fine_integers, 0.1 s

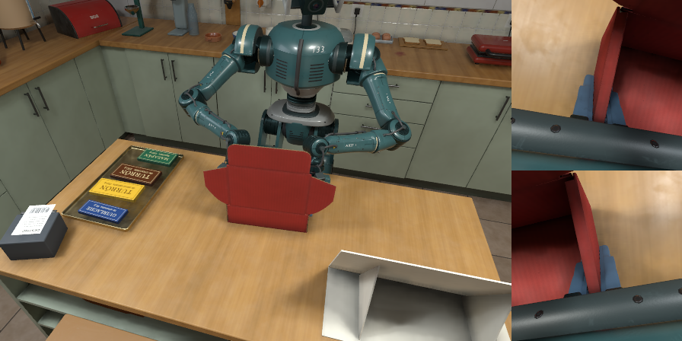R 579 -115 24, 42 3 -91, 10 -100 2, 9. L 557 124 28, 43 4 -90, 10 -100 0, 10. Base. Camera 1299 157 778, -75 -21 -63, -27 96 0
57943,-11548,2413,-30579,-1536,-6837,924,55739,12359,2782,-30388,-1498,-6979,965,0,0,0

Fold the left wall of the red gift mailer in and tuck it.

57951,-11546,1321,-30855,-1555,-6911,44,55756,12369,490,-30524,-1517,-6750,730,-3,-11,-2
